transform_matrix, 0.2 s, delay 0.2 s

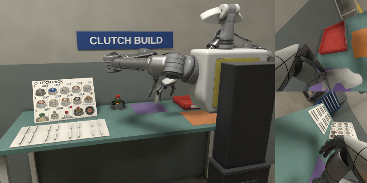R 504 116 177, 37 0 -93, 0 100 0, 69, tips 12 8 134, 26 94 135, 7 93 136, -11 44 71. L 663 136 247, 0 -1 -100, -53 85 0, 0, tips 17 -43 134, 18 -59 135, 7 -48 68, -11 -47 60. Base. Camera -825 635 564, 94 -23 -25, -24 -97 0
right matrix: -0.927 -0.002 0.375 0.504 -0.003 1.000 -0.001 0.116 -0.375 -0.002 -0.927 0.177; gripper: 0.069; thumb: 0.012 0.008 0.134; index: 0.026 0.094 0.135; middle: 0.007 0.093 0.136; ring: -0.011 0.044 0.071
left matrix: -0.847 -0.531 0.000 0.663 -0.531 0.847 -0.006 0.136 0.003 -0.005 -1.000 0.247; gripper: 0.000; thumb: 0.017 -0.043 0.134; index: 0.018 -0.059 0.135; middle: 0.007 -0.048 0.068; ring: -0.011 -0.047 0.060
base: 0.000 0.000 0.000

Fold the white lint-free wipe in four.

right matrix: -0.927 -0.002 0.375 0.504 -0.003 1.000 0.000 0.115 -0.375 -0.001 -0.927 0.177; thumb: 0.012 0.009 0.134; middle: 0.007 0.094 0.136; ring: -0.011 0.044 0.072
left matrix: -0.847 -0.531 0.000 0.664 -0.531 0.847 -0.006 0.135 0.003 -0.005 -1.000 0.247; thumb: 0.017 -0.051 0.130; index: 0.019 -0.051 0.132; ring: -0.011 -0.046 0.061
